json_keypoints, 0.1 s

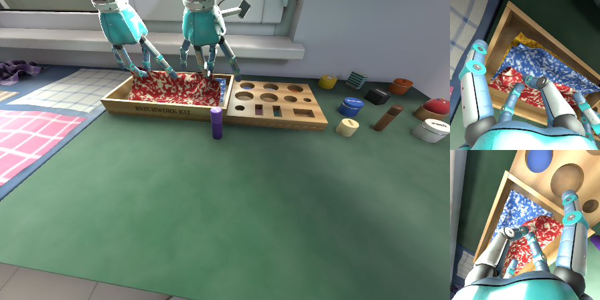R 557 -29 857, 24 -7 -97, -84 50 -24, 0, tips 0 0 122, 75 0 122, 0 7 127, -75 0 122. L 598 136 852, 21 -5 -98, 86 -46 21, 0, tips 0 3 123, 76 0 121, 0 -9 122, -85 0 117. Base. Head -8 48. Camera 155 -11 1005, 66 -9 -74, -14 -99 0
{"right": {"points": [528.5, -20.9, 973.3, 565.1, -34.1, 859.3, 548.4, -24.2, 854.6], "thumb": [0.0, -0.5, 121.8], "index": [75.5, 0.0, 122.1], "middle": [0.0, 7.1, 126.7], "ring": [-75.2, 0.0, 121.8]}, "left": {"points": [572.8, 142.3, 969.3, 607.0, 131.6, 854.3, 589.8, 140.9, 850.1], "thumb": [0.0, 3.4, 123.4], "index": [75.7, 0.0, 121.5], "middle": [0.0, -8.9, 122.5], "ring": [-85.4, 0.0, 117.3]}, "base": [0.0, 0.0, 0.000], "head": [-0.141, 0.836]}

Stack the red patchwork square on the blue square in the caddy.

{"right": {"points": [536.0, -23.1, 971.1, 572.9, -36.3, 857.3, 556.0, -26.2, 852.4], "thumb": [0.0, 30.3, 91.4], "middle": [0.0, -41.5, 68.9], "ring": [-75.4, 0.0, 121.5]}, "left": {"points": [579.1, 140.5, 967.0, 614.0, 129.4, 852.3, 596.9, 138.7, 847.9], "thumb": [0.0, -29.6, 90.8], "index": [75.9, 0.0, 121.4], "middle": [0.0, 33.0, 74.8], "ring": [-86.1, 0.0, 117.0]}}
